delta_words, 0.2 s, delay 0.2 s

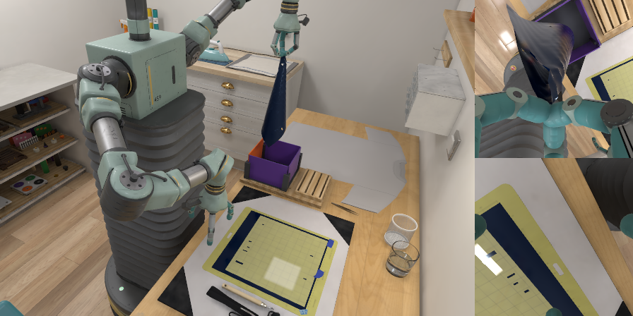R -47 744 730, -8 100 4, -5 -4 100, 125, tips 0 -71 147, 61 35 147, -61 35 146. L 188 335 1195, 0 100 0, 90 0 -44, 0, tips 0 -2 132, 10 -6 129, -9 -5 133. Base. Camera 1616, 3 56 83, 100 -5 0

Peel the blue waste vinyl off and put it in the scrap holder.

R open 1t500500500i500500500m500500500 L open 8t500486486i486508488m523513479 B500500500
